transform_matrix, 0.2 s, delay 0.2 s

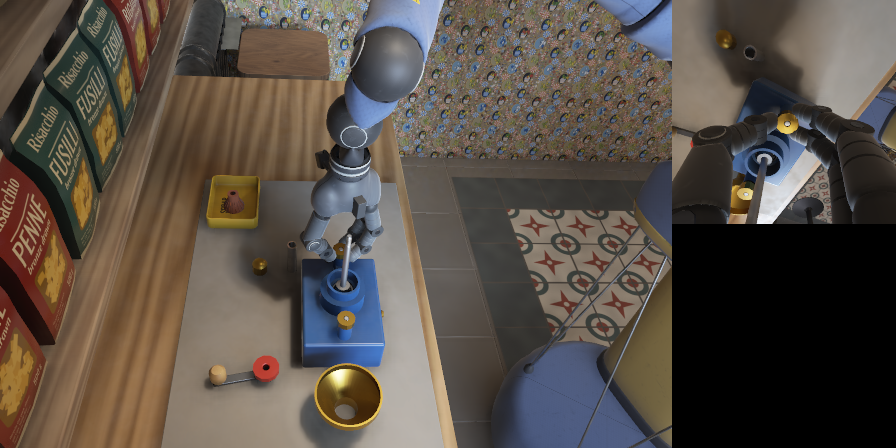R 775 -222 130, 1 0 -100, -99 -10 -1, 14, tips 0 -18 175, 15 19 177, -15 18 177. Camera 1049 344 843, -29 -63 -72, -93 36 7
matrix: 0.102 -0.995 0.007 0.775 -0.995 -0.102 -0.002 -0.222 0.003 -0.007 -1.000 0.130; gripper: 0.014; thumb: 0.000 -0.018 0.175; index: 0.015 0.019 0.177; middle: -0.015 0.018 0.177

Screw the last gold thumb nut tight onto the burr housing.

matrix: -0.445 -0.895 0.000 0.774 -0.895 0.445 -0.001 -0.224 0.000 -0.001 -1.000 0.131; gripper: 0.000; thumb: 0.000 0.021 0.152; index: 0.015 -0.013 0.162; middle: -0.015 -0.012 0.163
